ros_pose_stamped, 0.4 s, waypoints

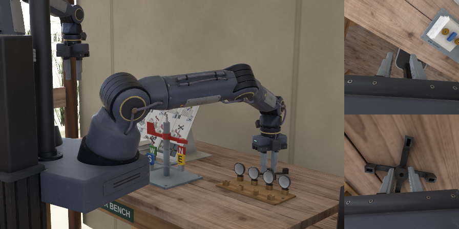R 636 -373 17, 0 0 -100, 80 -60 0, 26. L 402 299 315, 0 0 -100, 21 -98 0, 34. Base. Camera -960 -997 533, 83 53 -19, 54 -84 0
right_pose: {position: {x: 0.6359, y: -0.3729, z: 0.0170}, orientation: {x: -0.894, y: -0.447, z: 0.000, w: 0.000}}
right_gripper: {position: 0.0262}
left_pose: {position: {x: 0.4023, y: 0.2986, z: 0.3151}, orientation: {x: -0.994, y: -0.105, z: -0.001, w: 0.000}}
left_gripper: {position: 0.0337}
base: {forward: 0.0000, left: 0.0000, turn_left: 0.000}

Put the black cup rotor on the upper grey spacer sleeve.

right_pose: {position: {x: 0.6352, y: -0.3719, z: 0.0284}, orientation: {x: -0.894, y: -0.447, z: -0.001, w: 0.000}}
right_gripper: {position: 0.0004}
left_pose: {position: {x: 0.4023, y: 0.2986, z: 0.3150}, orientation: {x: -0.994, y: -0.105, z: -0.001, w: 0.000}}
base: {forward: 0.0001, left: 0.0002, turn_left: 0.000}
